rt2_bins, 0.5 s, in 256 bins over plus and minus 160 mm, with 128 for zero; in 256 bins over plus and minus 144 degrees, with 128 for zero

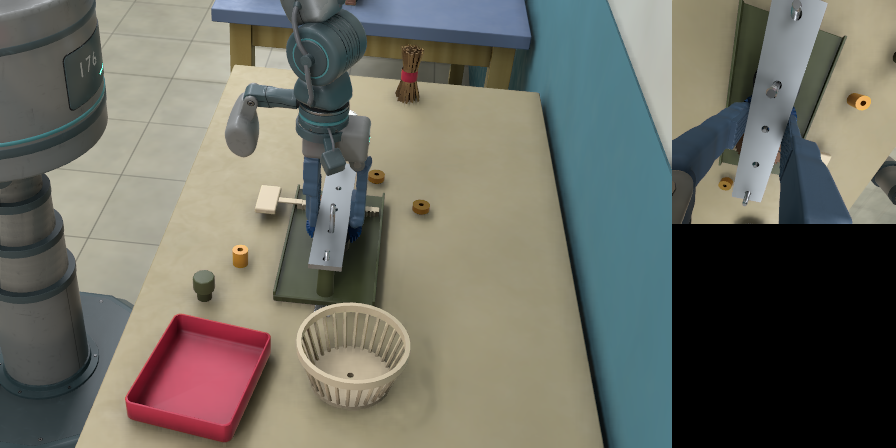R 552 -210 57, 0 0 -100, -100 -2 0, 41. Camera 656 -1173 771, -7 80 -60, 99 12 5

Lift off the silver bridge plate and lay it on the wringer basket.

0 128 128 171 128 128 128 167
